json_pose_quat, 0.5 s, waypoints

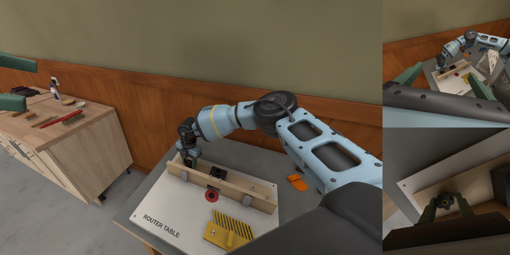R 542 -180 57, 0 0 -100, -82 -57 0, 47. L 400 141 526, 25 -88 -40, -96 -17 -21, 110. Base. Camera 104 -30 593, 77 -28 -57, -34 -94 0
{"right": {"position": [0.542, -0.180, 0.057], "rotation": [0.002, 0.886, -0.463, 0.000], "gripper": 0.047}, "left": {"position": [0.400, 0.141, 0.526], "rotation": [0.278, 0.605, -0.580, 0.470], "gripper": 0.110}, "base": [0.000, 0.000, 0.000]}

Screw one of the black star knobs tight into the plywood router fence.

{"right": {"position": [0.543, -0.180, 0.057], "rotation": [0.002, 0.995, 0.102, 0.000]}, "left": {"position": [0.401, 0.140, 0.526]}}
